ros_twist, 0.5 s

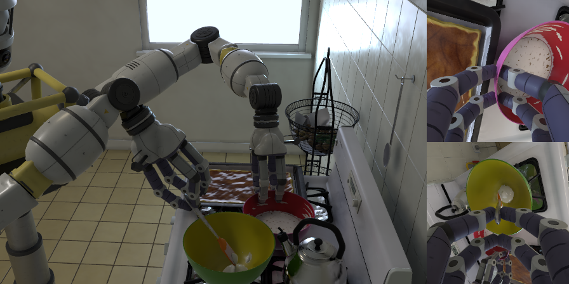R 648 319 287, 44 34 -83, -76 -36 -54, 2, tips 30 -13 233, 29 15 234, -29 9 233, -29 -9 233. L 603 664 105, 29 -17 -94, 81 -49 34, 0, tips 29 10 234, 29 -11 234, -29 -11 233, -29 13 234. Camera 1507 -308 1038, -68 55 -48, 63 77 -1

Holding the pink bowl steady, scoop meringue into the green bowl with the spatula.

right_twist: {linear: {x: -0.008, y: -0.011, z: 0.024}, angular: {x: 0.05, y: -0.06, z: 0.03}}
right_gripper: {position: 0.000}
right_thumb: {thumb_x: 0.000, thumb_y: 0.000, thumb_z: 0.000}
right_index: {index_x: 0.000, index_y: 0.000, index_z: 0.000}
right_middle: {middle_x: 0.000, middle_y: 0.000, middle_z: 0.000}
right_ring: {ring_x: 0.000, ring_y: 0.000, ring_z: 0.000}
left_twist: {linear: {x: 0.000, y: 0.000, z: 0.000}, angular: {x: 0.00, y: 0.00, z: 0.00}}
left_gripper: {position: 0.000}
left_thumb: {thumb_x: 0.000, thumb_y: 0.000, thumb_z: 0.000}
left_index: {index_x: 0.000, index_y: 0.000, index_z: 0.000}
left_middle: {middle_x: 0.000, middle_y: 0.000, middle_z: 0.000}
left_ring: {ring_x: 0.000, ring_y: 0.000, ring_z: 0.000}
